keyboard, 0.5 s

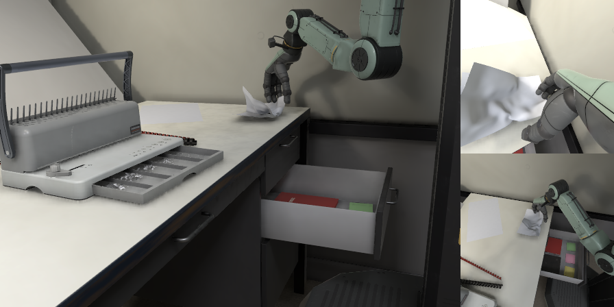R 153 247 1516, 5 99 -10, -41 11 90, 86, tips 20 4 149, 27 109 150, 5 110 150, -16 108 145. Camera 619, -1 27 96, 100 3 0

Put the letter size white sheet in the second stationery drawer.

> r6 x1
